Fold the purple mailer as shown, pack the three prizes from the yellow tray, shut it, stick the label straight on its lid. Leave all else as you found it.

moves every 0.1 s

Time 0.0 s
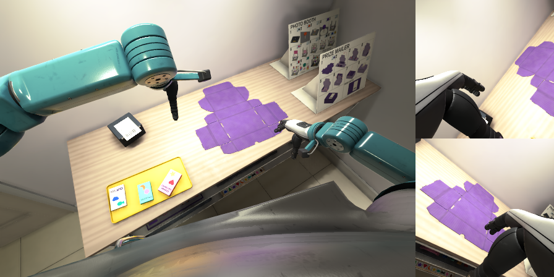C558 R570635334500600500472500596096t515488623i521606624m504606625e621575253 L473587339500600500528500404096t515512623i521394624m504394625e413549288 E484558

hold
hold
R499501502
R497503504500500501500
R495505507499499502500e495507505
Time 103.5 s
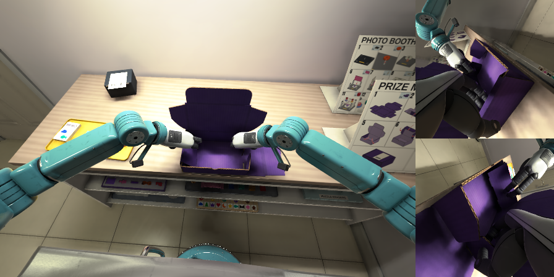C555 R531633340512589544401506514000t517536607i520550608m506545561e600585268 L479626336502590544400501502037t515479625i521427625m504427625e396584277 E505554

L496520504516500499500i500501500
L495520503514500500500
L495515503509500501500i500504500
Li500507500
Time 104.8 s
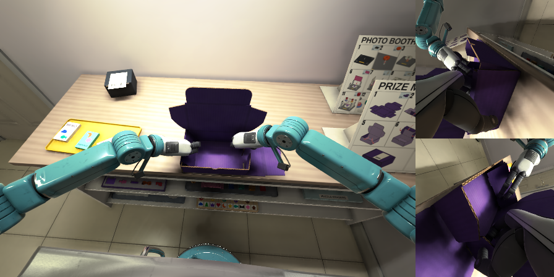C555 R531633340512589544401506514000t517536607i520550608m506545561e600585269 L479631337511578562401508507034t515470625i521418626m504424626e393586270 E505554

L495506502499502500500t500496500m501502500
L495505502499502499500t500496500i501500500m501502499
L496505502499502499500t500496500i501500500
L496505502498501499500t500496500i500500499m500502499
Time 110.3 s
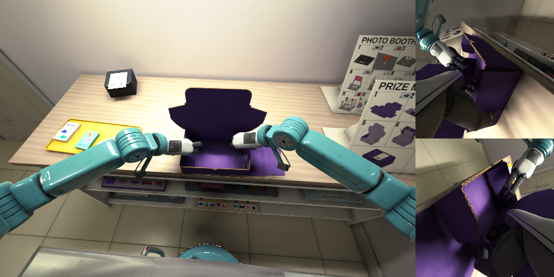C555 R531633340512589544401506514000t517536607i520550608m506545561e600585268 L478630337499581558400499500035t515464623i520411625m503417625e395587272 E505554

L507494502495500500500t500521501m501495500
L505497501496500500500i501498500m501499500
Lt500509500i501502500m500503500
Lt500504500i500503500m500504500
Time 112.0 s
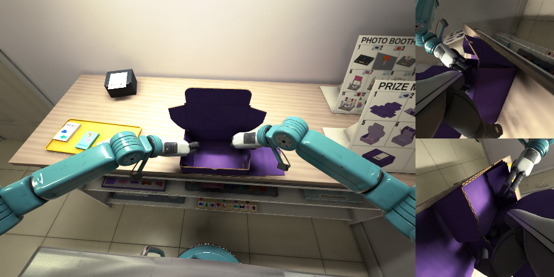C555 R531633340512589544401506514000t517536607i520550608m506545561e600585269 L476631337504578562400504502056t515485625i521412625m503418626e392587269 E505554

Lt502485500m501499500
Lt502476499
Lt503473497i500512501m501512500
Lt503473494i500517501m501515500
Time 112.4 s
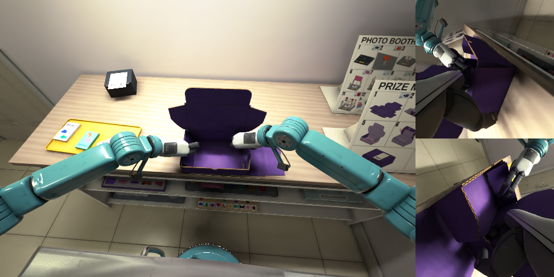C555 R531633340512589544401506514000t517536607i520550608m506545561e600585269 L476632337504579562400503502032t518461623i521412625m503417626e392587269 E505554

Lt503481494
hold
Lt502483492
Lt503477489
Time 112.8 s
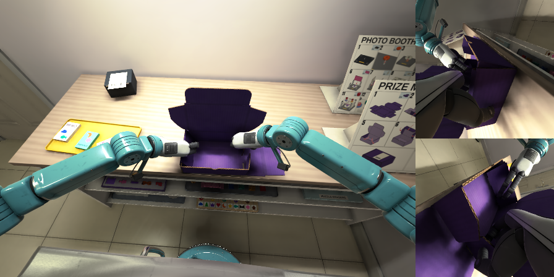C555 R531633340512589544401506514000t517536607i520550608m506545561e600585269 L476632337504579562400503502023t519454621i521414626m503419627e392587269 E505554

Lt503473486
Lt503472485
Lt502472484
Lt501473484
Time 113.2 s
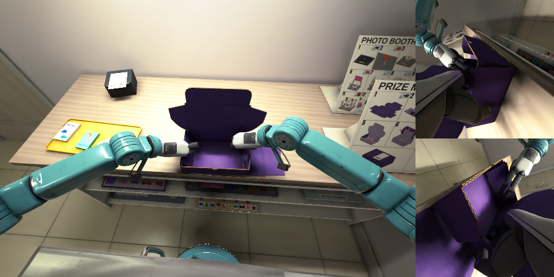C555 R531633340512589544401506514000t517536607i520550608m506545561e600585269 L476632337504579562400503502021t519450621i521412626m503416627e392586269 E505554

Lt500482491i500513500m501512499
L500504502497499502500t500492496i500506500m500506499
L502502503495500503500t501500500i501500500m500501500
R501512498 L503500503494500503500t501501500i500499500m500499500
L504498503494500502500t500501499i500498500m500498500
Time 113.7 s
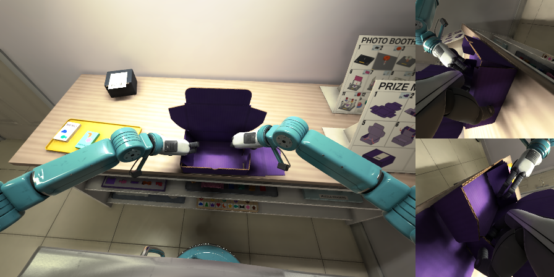C555 R531633340512589544401506514000t517536607i520550608m506545561e600585269 L476631337503581559400502503025t519453622i521411626m503415627e393585271 E505554

L505497503493499501500t499501499i500498500m500498500
L505496503493499500500t499501499i500496500m500496500
L504496502492498499500t497517500i500492500m501492499
L504496500492496499500t496534500i500487499m501488499
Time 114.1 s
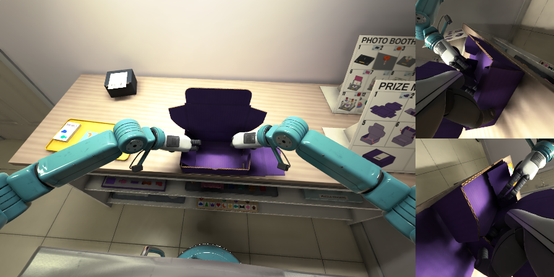C555 R531633340512589544401506514000t517536607i520550608m506545561e600585268 L477630337502587549400502501038t518460623i521405626m503410627e395585275 E505554

L504497498491493499500t496542499m501492499
L503498496490491498500t498525501i500494499m501497499
L502499495490488497500t500508500m500502499
R502511498 L502499493490486496500t500498501m500504500
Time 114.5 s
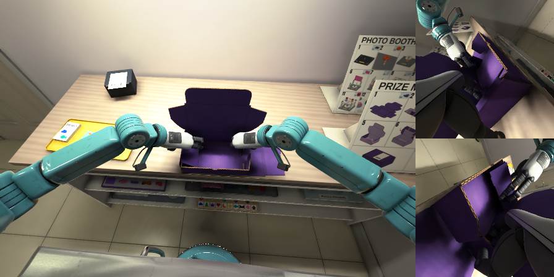C555 R531633340512589544401506514000t517536607i520550608m506545561e600585268 L479629335499593537401504488082t515496624i521395624m504404625e397586276 E505554

L501499492490484495500i500501500m500504500
L501499491491483495500i500501500m500505500
L501499491492483495500i500501500m500505500
L501499491494484494500i501500500m500505500
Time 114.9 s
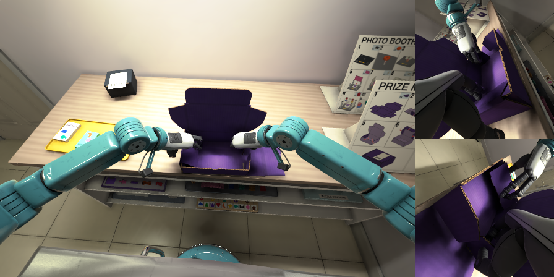C555 R531633340512589544401506514000t517536607i520550608m506545561e600585268 L479628330499597524407508463075t515494624i521401626m504407625e398589272 E505554

L501500491496484494500i501499499
L501500490497484494500i500500499m500504500
L501499489498483494500i500498498
L501499488499482493500i500501498
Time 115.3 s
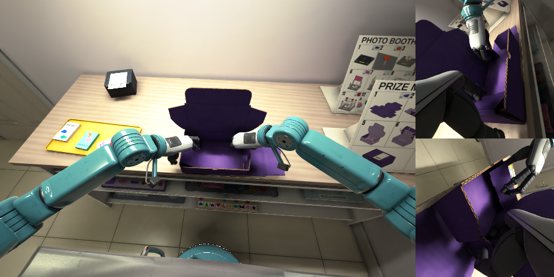C555 R531633340512589544401506514000t517536607i520550608m506545561e600585268 L480628325503598519420514442072t515494624i521405627m504409625e399594264 E505554

L502498489499481493500i500498498m500504499
L502499491499481494500i500503498
L503500493500482495500i500504499
L503500494501482495500i500506500m500503500
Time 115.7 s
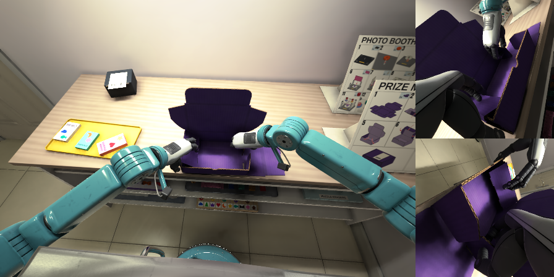C555 R531633340512589544401506514000t517536607i520550608m506545561e600585268 L481627321507598520441521422071t515494624i521407625m504410625e404601254 E505554

L503500496503482495500i500505500
L504500497506483495500i500504500
L503501498507484496500
L503501499507486497500m500502500
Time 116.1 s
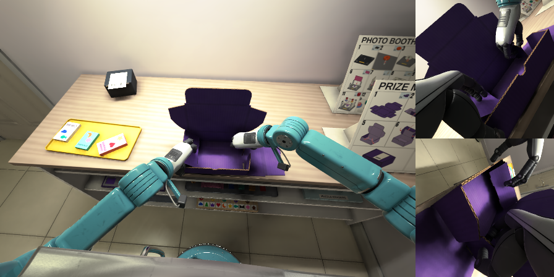C555 R531633340512589544401506514000t517536607i520550608m506545561e600585268 L482626320509595529464530412067t515494624i521412625m505411625e413607242 E505554

L503501504506489498500
L503501510505492499500m499501501
L502501511503495499500
Lm499499501
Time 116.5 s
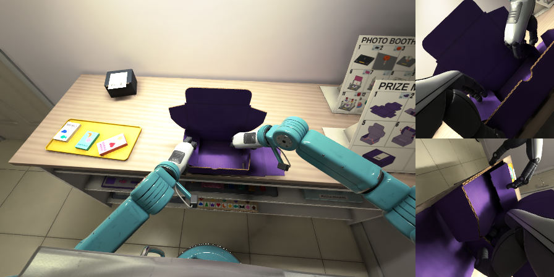C555 R531633340512589544401506514000t517536607i520550608m506545561e600585268 L483626322507593537475537411068t514495624i521413625m505412625e420609237 E505554

L500501503t501498500m499499500
Lt501497500m499498500
hold
L500501503t501496501
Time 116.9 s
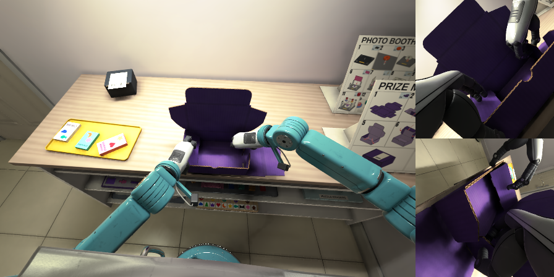C555 R531633340512589544401506514000t517536607i520550608m506545561e600585268 L483626323507593537476538411070t514496624i521413625m504410626e420609237 E505554

L500500505499500498500t502496501
L499499506498499498500t502495501
R501511499 L499501505497499500500t501498500i500501500
L500503503495499503500t501492500i500506500m500503499
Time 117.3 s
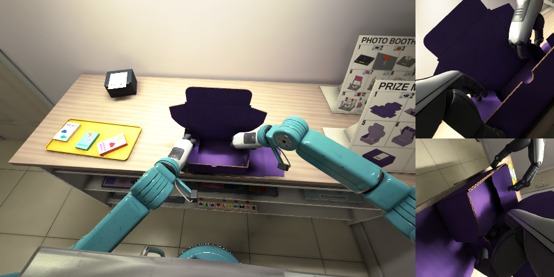C555 R531633340512589544401506514000t517536607i520550608m506545561e600585269 L483626324508593535477536409069t515495625i521413625m504409626e420610239 E505554

L501507503493499508500t501483499i500511500m500506499
L501509504491500511500t501476498i500514499m500509499
L501509504491502512500t501484499i500507500m500507500
L501508504491501512500i500505500m500509500
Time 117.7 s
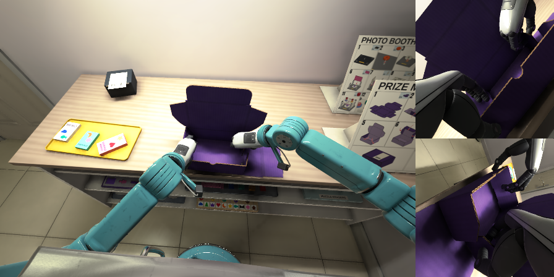C555 R531633340512589544401506514000t517536607i520550608m506545561e600585269 L483628325495597525473522407047t514482624i521426625m504414625e425610246 E505554

R501511498 L500509504491500512500t502494499i500503500m500509500
L499509504492499509500t501497500i500501500m500506500
L498506503496499505500m499505500
Lt500499500
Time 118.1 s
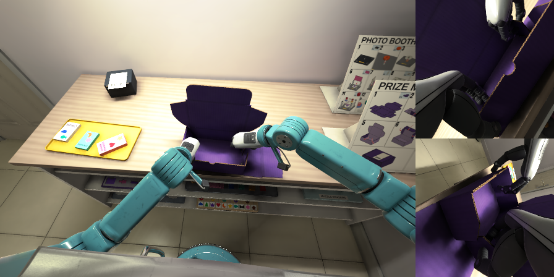C555 R531633340512589544401506514000t517536607i520550608m506545561e600585269 L482631325483597515471510405043t515481624i521428625m505420625e430610251 E505554

Lt500499500i500499500m499502500
Lt500501500i500499500
Li500498500m500501500
L498502503499500500500t500504500i500495500m500499500
L497502504t500508500i500490500m500494500
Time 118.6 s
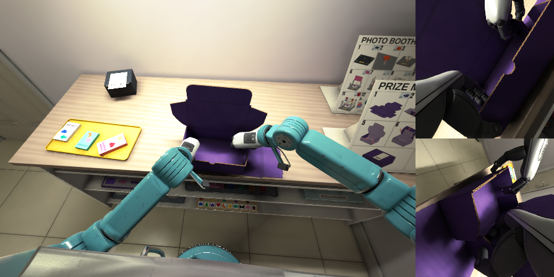C555 R531633340512589544401506514000t517536607i520550608m506545561e600585269 L482631325482597515471509405046t515483624i521425625m505421625e430610252 E505554

L496501504499500501500t500511500i500488500m500491500
L496500504i500491500m499491501
L497500504500501500500m499493501
L498501504500503500500i500498500
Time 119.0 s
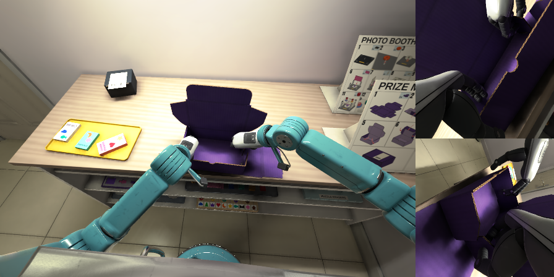C555 R531633340512589544401506514000t517536607i520550608m506545561e600585269 L481631326482597514470508405065t515493624i521414625m505413625e430610253 E505554

L498501504500504500500
L498501504500504500500m498498500
L499500502500503500500
hold
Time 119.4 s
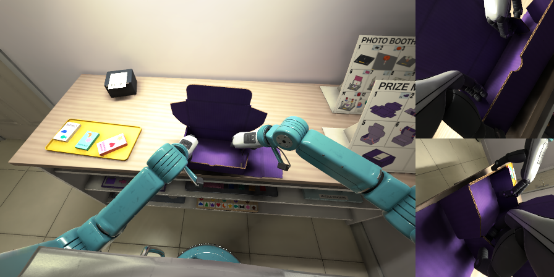C555 R531633340512589544401506514000t517536607i520550608m506545561e600585268 L481631327482597515465508407068t515494624i521412625m504410625e427609254 E505554

Lm499500500
L499501502
L498501501499501499500m499501500
L496500501498506498500
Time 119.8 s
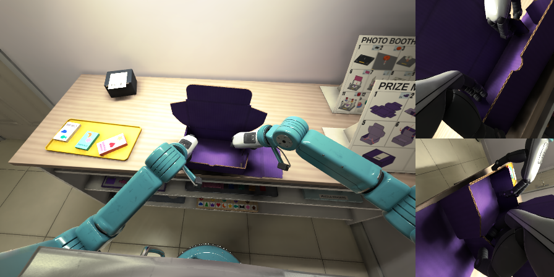C555 R531633340512589544401506514000t517536607i520550608m506545561e600585268 L481631327484598515463508408068t515494624i521412625m504410625e427609254 E505554

L494499501497511496500m499501500
L493499501496515496500m500502500
L493499503495516496500e472489512
L493500505494517496500m500503500e473487515
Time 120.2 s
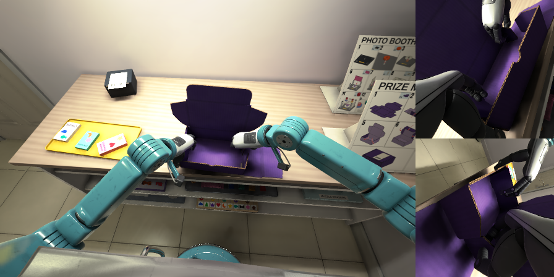C555 R531633340512589544401506514000t517536607i520550608m506545561e600585269 L478630328492599512444506418068t515494624i521412625m504411625e417606257 E505554

L493500507494518497500e477487516
L494501507497518498500
L495502507500518499500
L495504507503518500500
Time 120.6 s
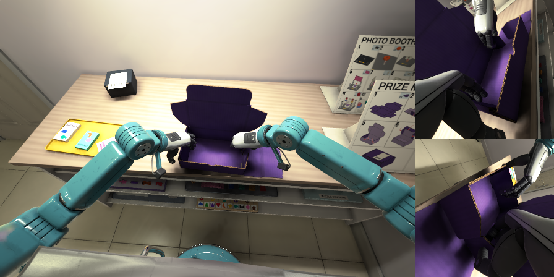C555 R531633340512589544401506514000t517536607i520550608m506545561e600585268 L476630330497599511424505435067t515494624i521412625m504413625e409601262 E505554

L496505507506517500500
L497505506509517500500
L498505506510517500500
L498504507510517500500
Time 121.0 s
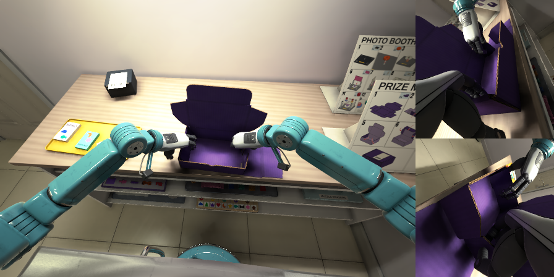C555 R531633340512589544401506514000t517536607i520550608m506545561e600585268 L475632333501597524410512458067t515494624i521412625m504413625e402597264 E505554

L499503508510516500500
L500502507510515501500
L500502507510514503500
L500502508511514504500
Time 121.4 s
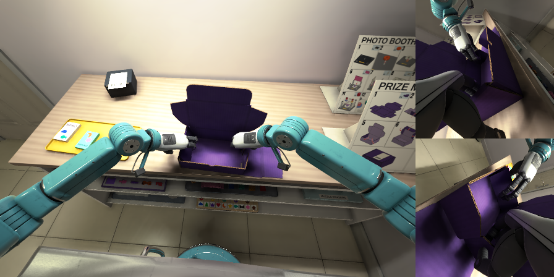C555 R531633340512589544401506514000t517536607i520550608m506545561e600585268 L475632336505593536403514478067t515494624i521412625m504413625e398593266 E505554

L501502508511514505500
L501502508512513505500
L501502508513512506500
L501502509514512507500m500499500
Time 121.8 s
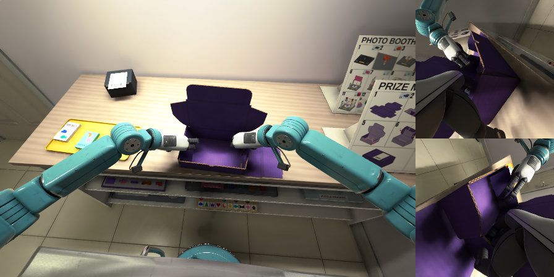C555 R531633340512589544401506514000t517536607i520550608m506545561e600585268 L476632340507584553400507502067t515494624i521412625m504413625e397591268 E505554

L501502508513511506500
L501502505508506504500
hold
L500501501
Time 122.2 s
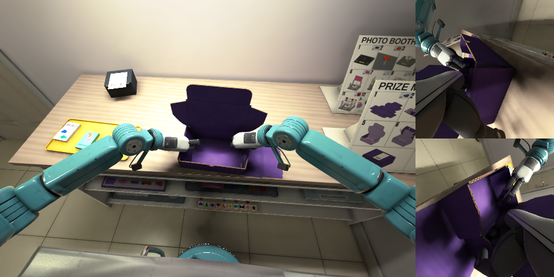C555 R531633340512589544401506514000t517536607i520550608m506545561e600585268 L476633342507579561401501510068t515494624i521411625m504412625e397590269 E505554

hold
Lt501490500i500499500m500509500
Lt503475500m500513501
Lt502473499m499509503
Lt503473497i500513500m499510503
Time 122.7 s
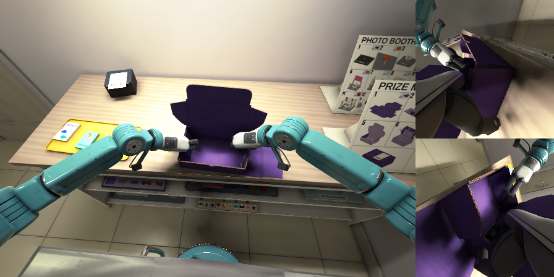C555 R531633340512589544401506514000t517536607i520550608m506545561e600585268 L476633342507579561401502510041t518471624i521411625m503420628e397590269 E505554

Lt503474495i501513502m499510503
Lt503479495i502509502m499510502
Li502509502m500512501
Lt502484494i502509501m500512499
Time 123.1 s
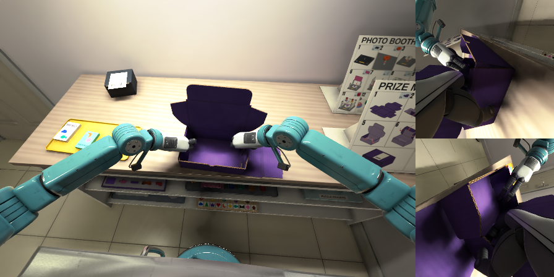C555 R531633340512589544401506514000t517536607i520550608m506545561e600585269 L476633342507579561401502510014t520454622i523425628m502427632e397590269 E505554

Lt502478490i501509501
Lt502475487i500509500
Lt501474486i499510500
Lt501475485i498512499
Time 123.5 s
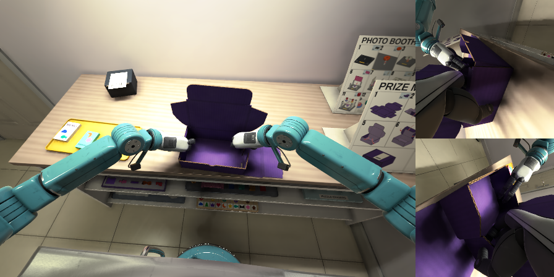C555 R531633340512589544401506514000t517536607i520550608m506545561e600585269 L475633342507579561401501510006t519449621i524428629m502428632e396590269 E505554

Lt500476485
L504500501500500499500t498500500i497523495m502520493
L503500501500501498500t500490495i497532490m503525490
L502500502500502497500t502475485i496538484m503528487
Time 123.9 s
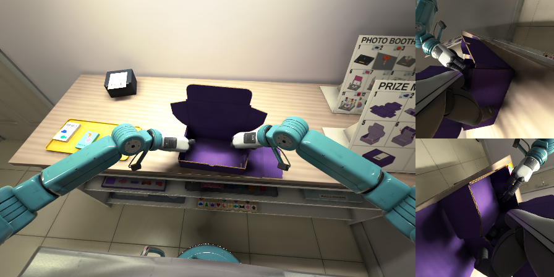C555 R531633340512589544401506514000t517536607i520550608m506545561e600585268 L476633342509579561401503511004t518454623i522436628m503435630e396590269 E505554

L498501503500502497500t504466478i496535484m502523489
L497501502500502497500m500521490
L496501502499502497500t503467480i495532485
L496501502499502497500
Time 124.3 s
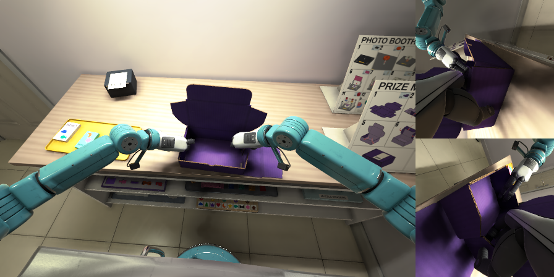C555 R531633340512589544401506514000t517536607i520550608m506545561e600585268 L476633342515579560401508515002t518454623i523437628m503436629e395588270 E505554

L496500503500502497500
L496500503500502497500
hold
Lt504468479m502520490
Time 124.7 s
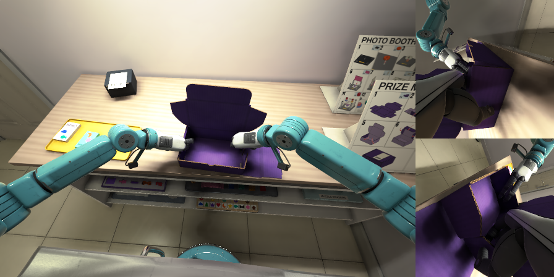C555 R531633340512589544401506514000t517536607i520550608m506545561e600585268 L476633342520579559402511518002t518453622i523437628m502436629e394587270 E505554

hold
hold
L501500501501498504500t504470482i496531487m502519492
L503500502502495507500t503475486i496527489m502517493
L504501502503495506500t503478489i497525491m502515494
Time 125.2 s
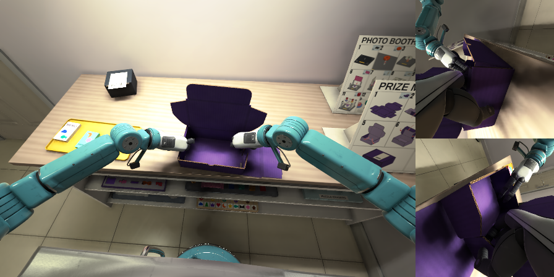C555 R531633340512589544401506514000t517536607i520550608m506545561e600585269 L476633343513578561401505514003t519455623i528438628m503436629e395588271 E505554

L503503502503497503500t502480490i495522492m501514494
L501507501504498502500t500482492i492518493m500512495
L501510501506499501500i496519493
L501511500506499500500i498518494m501511496
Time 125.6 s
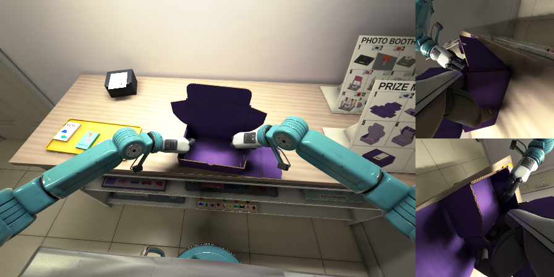C555 R531633340512589544401506514000t517536607i520550608m506545561e600585269 L477633343510574567401502512004t516457623i521439627m502437629e396590269 E505554

L500513500505499500500t504482492m502510496
L500515501504500500500
L499517501504500500500t501485494i499519493m502514493
L499519501505500500500t502485494m501513494
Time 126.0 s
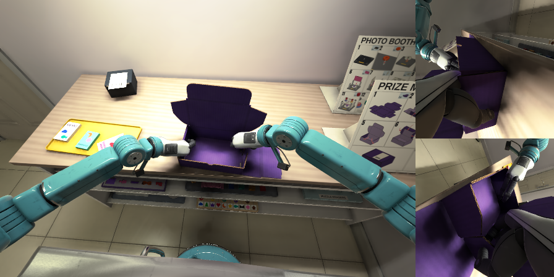C555 R531633341512589544401506514000t517536607i520550608m506545561e600585269 L477634343511568573401504512004t514459624i520441627m504440628e396592266 E505554

L498520501505500501500
L497521501t502483494i500516494
hold
hold
hold
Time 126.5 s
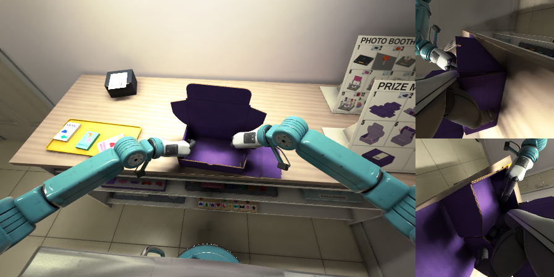C555 R531633341512589544401506514000t517536607i520550608m506545561e600585269 L478635343511567573401504512004t514461624i522443626m503442627e396592265 E505554

Lt501491497i499507498m501505498
Lt500499500i499500500m500499500
Lt500501500i500499500
Lt501501500i500498500m500498500
Lt501502500i500498500m500498500
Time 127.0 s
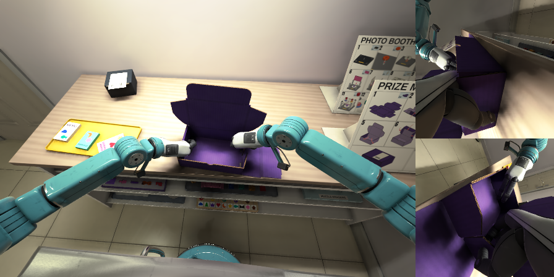C555 R531633341512589544401506514000t517536607i520550608m506545561e600585269 L477635343511568572401504511009t514463625i522440627m503439627e396592265 E505554

Lt501502500i500498500m500497500
Lt501508500i500493499m500493499
Li499493498m500494498
Li499494498m501498499
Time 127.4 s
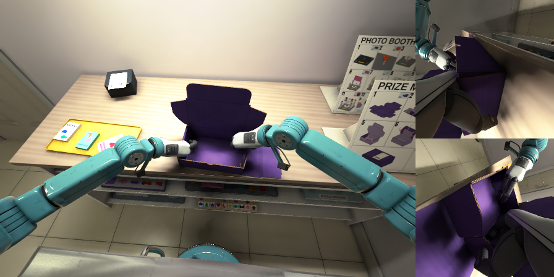C555 R531633341512589544401506514000t517536607i520550608m506545561e600585269 L477635343511569572401503511023t515470625i522433625m503433626e396592266 E505554

L496518501i499497498m501501499
Li499500499
Li500502501
Li500503501
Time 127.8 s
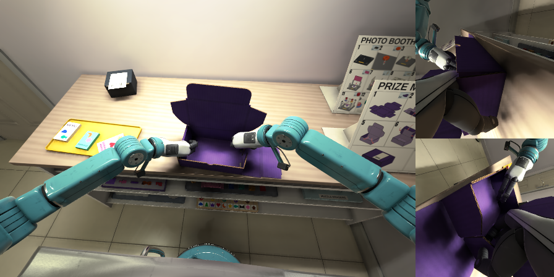C555 R531633341512589544401506514000t517536607i520550608m506545561e600585269 L477635343510569572401503511024t515472625i521432625m504433626e396592266 E505554

Lm500502500
Lm500502499
Lm500501500
Li500501500
Li500502500
hold
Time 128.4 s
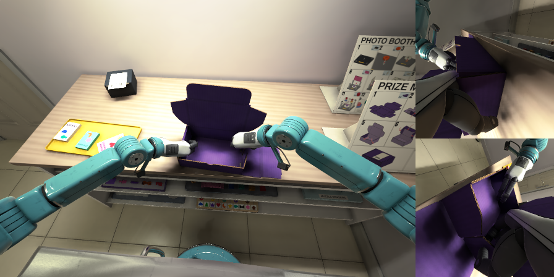C555 R531633341512589544401506514000t517536607i520550608m506545561e600585269 L477635343511569572401503511023t515472625i521434625m504434626e396592266 E505554

hold
L496514502503501501500i501501500
L496509502500501501500
L496506503500501501500
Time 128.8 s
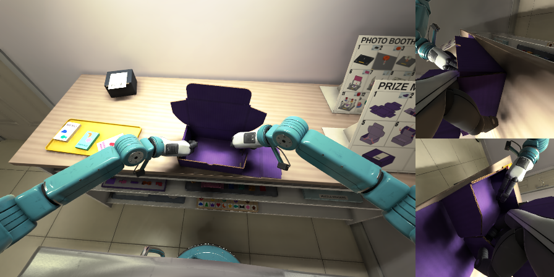C555 R531633340512589544401506514000t517536607i520550608m506545561e600585269 L477635342510571570401503511022t515472625i522435626m504435626e396592266 E505554

L497502503500502501500
L497501504500501500500
L498501505499501500500
L500500507499501500500
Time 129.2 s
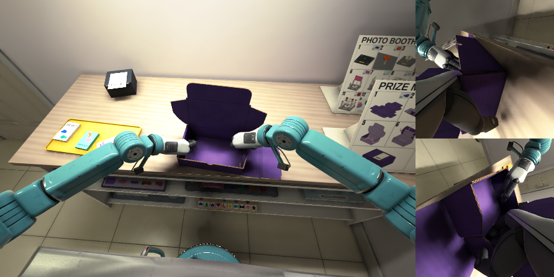C555 R531633340512589544401506514000t517536607i520550608m506545561e600585268 L477635343510573568401502512023t515472625i522434626m504434626e396590268 E505554

L501500510i499502499m499501499
L501501511
L501501509
L500502505502500500500
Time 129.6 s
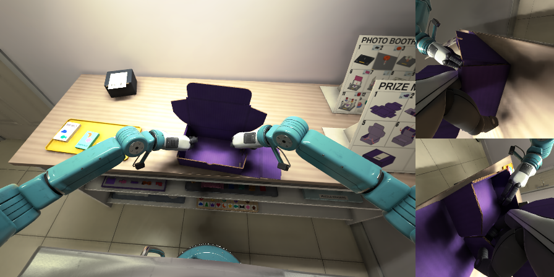C555 R531633340512589544401506514000t517536607i520550608m506545561e600585268 L477635347510573568401502513022t515472625i521435625m503434625e397590271 E505554

L500502502505500499500
L499503500508500498500m501501500
L499504499510500498500
L498505498507500500500
